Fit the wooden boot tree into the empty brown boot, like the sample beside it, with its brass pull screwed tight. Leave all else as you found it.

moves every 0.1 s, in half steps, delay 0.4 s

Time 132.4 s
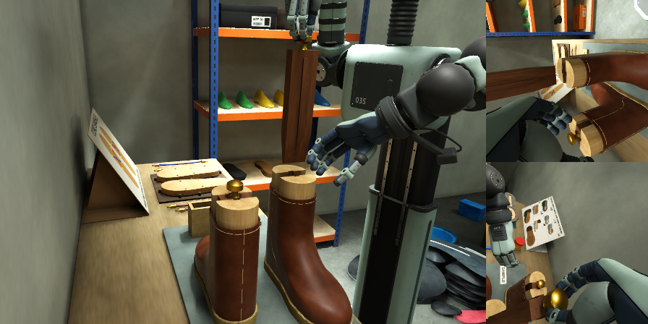C518 R527494432500600500445500417024t512520605i520556606m505556605r491536547e559446525 L534547390437574478526493404051t513492604i518429605m503429606r490428602e635489393

R501496504
Rt501506499
hold
hold
R501496507r501500501
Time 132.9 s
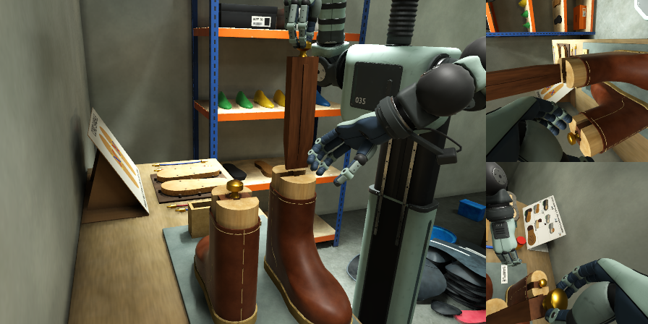C518 R527496432500600500445500417024t512520605i520556606m505556605r491535548e559446525 L535547390437574478526493404051t513492604i518429605m503429606r490428602e635489392

hold
hold
hold
hold
hold
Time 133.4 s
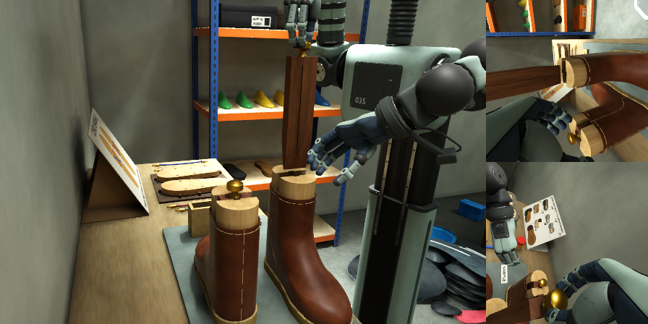C518 R527496432500600500445500417024t513520605i520556606m505556605r492535549e559446525 L534547390437574478526493404051t513492604i518429605m503429606r490428602e635489393

hold
hold
hold
R502506506
R505514506498498501500e490504500
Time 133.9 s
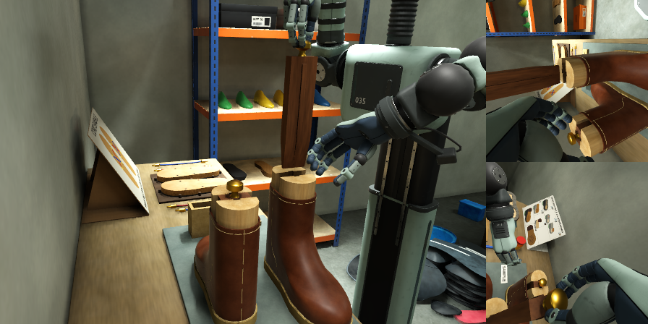C518 R527496433500600500445500417024t513520605i520556606m505556605r492535550e559446525 L534547390437574478526493404051t513492604i518429605m503429606r490428602e635489393

R505524506e489504499
R502530506e488504494
R501536504e482504491
R501536504e475508492
R503536503e480508491
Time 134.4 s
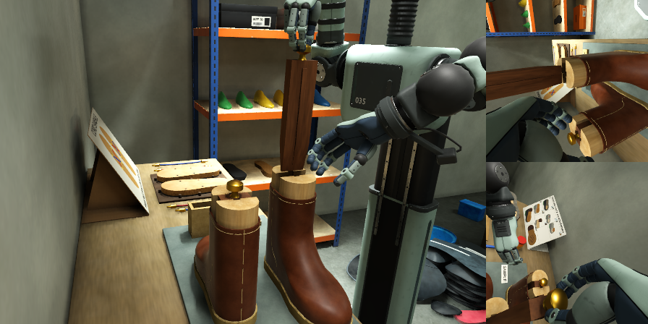C518 R527499433499600499446499416024t513520605i520556606m505556605r492535550e557447526 L535547390437574478526493404051t513492604i518429605m503429606r490428602e635489393

R501536504e486506489
R502534506e490506488
R502534506e490508488
R503532503e490508488
R503528503
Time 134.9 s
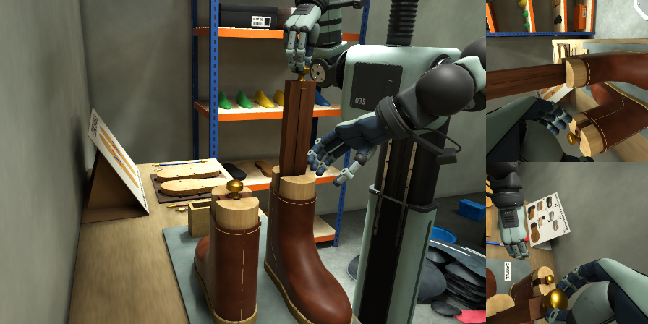C518 R527509433499600499446499416024t513520605i520556606m505556605r492535550e553448525 L534547390437574478526493404051t513492604i518429605m503429606r490428602e635489393

R501518504
Rt499506498
hold
hold
Rt501509498i499495499m500497499
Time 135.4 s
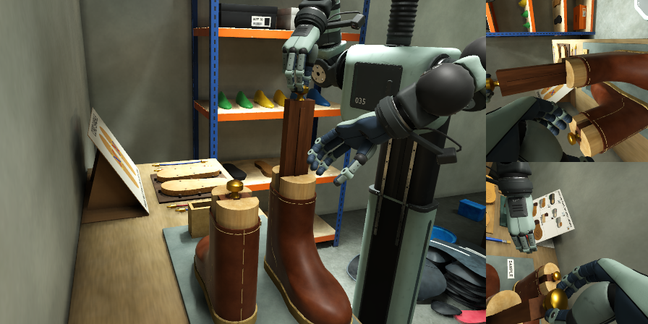C518 R527518433499600499446499416024t513520605i520556606m505556605r492535550e551449523 L534547390437574478526493404051t513492604i518429605m503429606r490428602e635489393

Rt502513497i499493498m500495498r499501499
R501500504t502515497i499492498m500494498r499501498
R501516504
R501536504
R503556503t501512497r500500499
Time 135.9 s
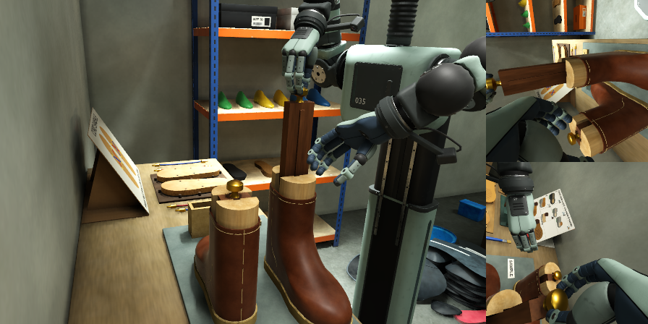C518 R527518433499600499446499416023t512521604i520556606m505556605r492535549e551449523 L534547390437574478526493404051t513492604i518429605m503429606r490428602e635489393

R501568502t501510497i499494498m500495498
R503574503t501508498m500496498
R501574504t501507499i499495499m500497499
R501572504t501509498r500500501
R501570504t502512498i499494499m500496499
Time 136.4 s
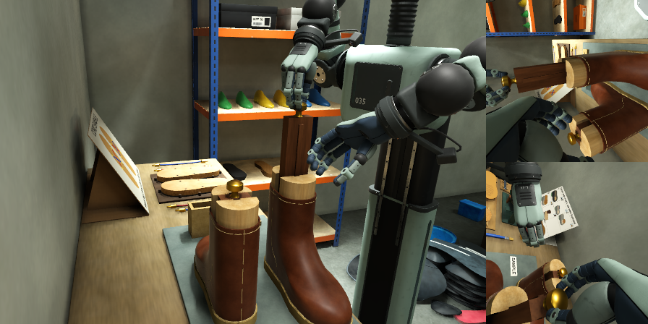C518 R528527433499600499446499416023t512521605i520556606m505556605r491536547e550450521 L534547390437574478526493404051t513492604i518429605m503429606r490428602e635489393

R501564504t502511497r501500500
R501554504t501510498r500500499
R501536504500502500500t501508498i499495498
R503522503t500506499m500497499r500500501
R503514503i500496499
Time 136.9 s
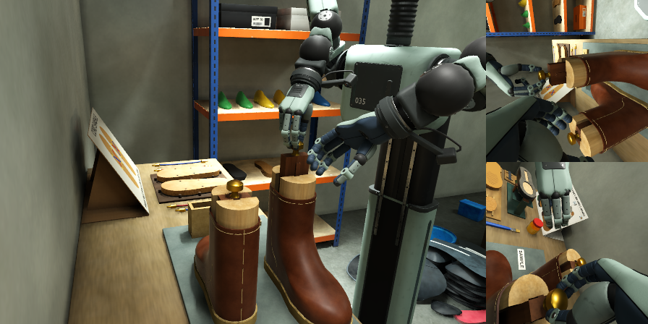C518 R527549433499600499446499416023t512521605i520556606m505556605r491536548e545457511 L534547390437574478526493404051t513492604i518429605m503429606r490428602e635489393

R501512504t501507499i500495499
Rt501510498i499494499m500496499
Rr500500499
Rt501509498
Rt501508498i499495499m500497499
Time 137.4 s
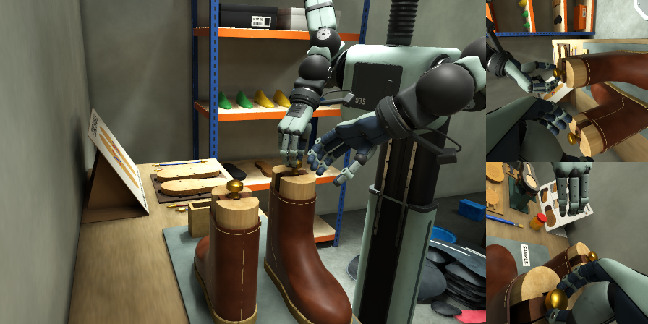C518 R527556433499600499445499417024t512520605i520556605m505556605r491536548e544460507 L535547390437574478526493404051t513492604i518429605m503429606r490428602e635489393

R503502503t501506499i500497499m500498499
R503500503t500502500i500499500m500499500
R501496504t500499500i500501500m500501500
hold
Rt500499500i500501500m500501500
Rt500499500i500501500m500501500
Rt500497500i500504500m500504500
Rt500495500i500507500m500506500r500499503
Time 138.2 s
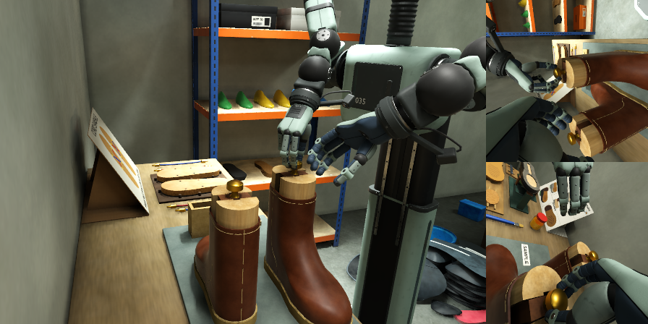C518 R527556433499600499445499416027t512519605i520557606m505557605r492536547e544460507 L534547390437574478526493404051t513492604i518429605m503429606r490428602e635489393

Rt500497500i500505500r500498505
Rr500498506
Rr500499505
hold
R501494502i500501499m500501500r500500502
R501478502t501496499i500504499m500504500
R502460506t501493500i500507500m500507500
